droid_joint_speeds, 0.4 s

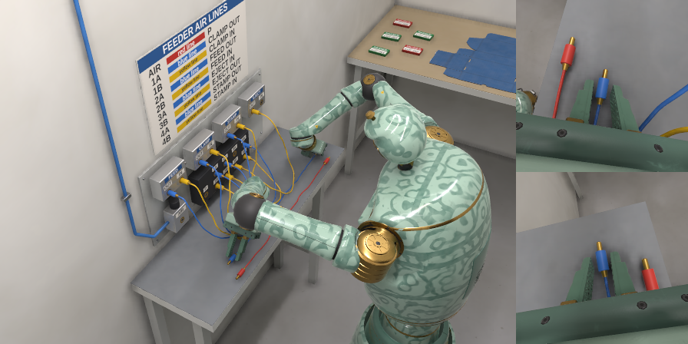R joints 115 38 -128 96 -142 113 -68, 526 -371 16, -2 -64 -77, -100 1 1, 24. L joints 115 13 -129 88 -127 113 -57, 529 212 16, 0 64 -77, 100 -1 0, 24. Torso joints 230. Base. Camera -121 1106 1311, 40 -64 -66, -86 -51 -3

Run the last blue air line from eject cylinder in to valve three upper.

[0.04, 0.02, -0.01, 0.05, 0.00, 0.02, -0.01, 1.00, 0.04, 0.02, 0.01, 0.05, 0.01, 0.01, 0.00, 1.00, 0.000, 0.000, 0.000, 0.000]
